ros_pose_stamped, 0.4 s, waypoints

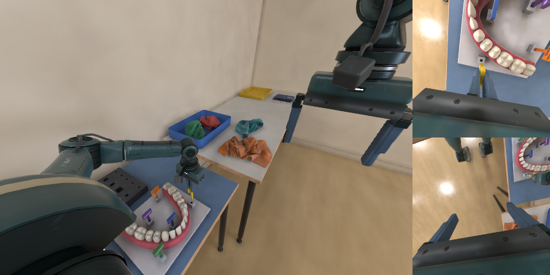R 417 6 493, 0 0 -100, 0 100 0, 110. L 427 360 127, 0 0 -100, -2 100 0, 7. Base. Camera 103 52 650, 70 49 -52, 58 -82 0
right_pose: {position: {x: 0.4168, y: 0.0057, z: 0.4932}, orientation: {x: 0.000, y: -1.000, z: 0.000, w: 0.000}}
right_gripper: {position: 0.1100}
left_pose: {position: {x: 0.4269, y: 0.3597, z: 0.1270}, orientation: {x: 0.010, y: -1.000, z: 0.002, w: 0.002}}
left_gripper: {position: 0.0072}
base: {forward: 0.0000, left: 0.0000, turn_left: 0.000}

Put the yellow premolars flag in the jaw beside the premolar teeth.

right_pose: {position: {x: 0.4166, y: 0.0058, z: 0.4933}, orientation: {x: 0.000, y: -1.000, z: 0.000, w: 0.000}}
left_pose: {position: {x: 0.4194, y: 0.3587, z: 0.1130}, orientation: {x: 0.010, y: -1.000, z: 0.002, w: 0.002}}
left_gripper: {position: 0.0062}
